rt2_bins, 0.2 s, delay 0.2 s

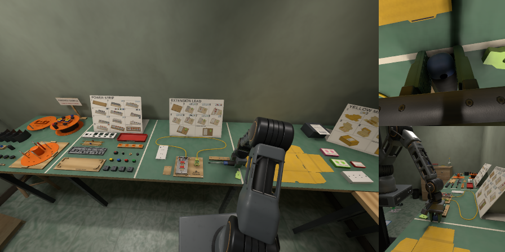R 471 -176 13, 0 0 -100, -99 12 0, 33. Base. Camera 24 162 745, 75 -4 -66, -6 -100 0

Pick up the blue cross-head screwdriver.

0 128 138 149 101 131 129 201 128 128 128
